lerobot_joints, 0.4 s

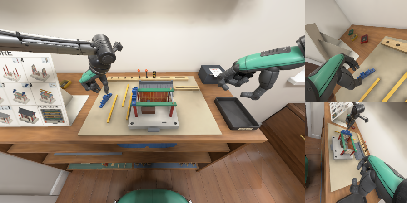R joints 116 89 -78 128 111 -71 -9, 417 -236 187, 0 1 -100, 64 77 1, 17, tips 17 25 107, 17 70 108, 6 44 74, -10 40 66, -21 39 59. L joints 133 38 -123 102 81 -96 131, 555 236 82, 1 0 -100, -29 -96 0, 30, tips 15 -24 125, 24 -69 126, 7 -69 126, -10 -41 66, -21 -39 60. Torso joints 153. Base. Head 0 33. Camera 196 0 390, 68 0 -73, 0 -100 0
{"right_j1.pos": 115.8, "right_j2.pos": 89.0, "right_j3.pos": -78.0, "right_j4.pos": 128.3, "right_j5.pos": 111.0, "right_j6.pos": -71.2, "right_j7.pos": -8.6, "right_grip.pos": 18, "right_thumb_x.pos": 16.8, "right_thumb_y.pos": 24.9, "right_thumb_z.pos": 106.7, "right_index_x.pos": 17.1, "right_index_y.pos": 69.9, "right_index_z.pos": 108.1, "right_middle_x.pos": 5.7, "right_middle_y.pos": 43.6, "right_middle_z.pos": 74.2, "right_ring_x.pos": -10.1, "right_ring_y.pos": 40.4, "right_ring_z.pos": 66.0, "right_little_x.pos": -21.2, "right_little_y.pos": 38.8, "right_little_z.pos": 59.2, "left_j1.pos": 133.3, "left_j2.pos": 38.3, "left_j3.pos": -122.6, "left_j4.pos": 102.3, "left_j5.pos": 80.9, "left_j6.pos": -96.1, "left_j7.pos": 130.7, "left_grip.pos": 31, "left_thumb_x.pos": 15.2, "left_thumb_y.pos": -24.3, "left_thumb_z.pos": 124.7, "left_index_x.pos": 23.5, "left_index_y.pos": -69.4, "left_index_z.pos": 125.7, "left_middle_x.pos": 6.7, "left_middle_y.pos": -69.3, "left_middle_z.pos": 125.7, "left_ring_x.pos": -9.8, "left_ring_y.pos": -40.6, "left_ring_z.pos": 65.5, "left_little_x.pos": -21.0, "left_little_y.pos": -38.9, "left_little_z.pos": 59.6, "t1.pos": 152.7, "forward.pos": 0.0, "left.pos": 0.0, "turn_left.pos": 0.0, "pan.pos": 0.0, "tilt.pos": 32.6}

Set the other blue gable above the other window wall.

{"right_j1.pos": 115.8, "right_j2.pos": 89.0, "right_j3.pos": -78.0, "right_j4.pos": 128.3, "right_j5.pos": 111.1, "right_j6.pos": -71.2, "right_j7.pos": -8.6, "right_grip.pos": 18, "right_thumb_x.pos": 16.7, "right_thumb_y.pos": 24.7, "right_thumb_z.pos": 106.7, "right_index_x.pos": 17.1, "right_index_y.pos": 69.9, "right_index_z.pos": 108.0, "right_middle_x.pos": 5.7, "right_middle_y.pos": 43.6, "right_middle_z.pos": 74.3, "right_ring_x.pos": -10.2, "right_ring_y.pos": 40.5, "right_ring_z.pos": 65.6, "right_little_x.pos": -21.6, "right_little_y.pos": 38.7, "right_little_z.pos": 58.9, "left_j1.pos": 131.9, "left_j2.pos": 37.1, "left_j3.pos": -124.5, "left_j4.pos": 101.0, "left_j5.pos": 81.3, "left_j6.pos": -94.9, "left_j7.pos": 133.6, "left_grip.pos": 31, "left_thumb_x.pos": 15.4, "left_thumb_y.pos": -24.3, "left_thumb_z.pos": 124.6, "left_index_x.pos": 23.5, "left_index_y.pos": -69.5, "left_index_z.pos": 125.7, "left_middle_x.pos": 6.6, "left_middle_y.pos": -69.4, "left_middle_z.pos": 125.6, "left_ring_x.pos": -9.9, "left_ring_y.pos": -40.7, "left_ring_z.pos": 65.5, "left_little_x.pos": -21.5, "left_little_y.pos": -39.3, "left_little_z.pos": 59.3, "t1.pos": 152.7, "forward.pos": 0.0, "left.pos": -0.1, "turn_left.pos": 0.0, "pan.pos": 0.0, "tilt.pos": 32.6}
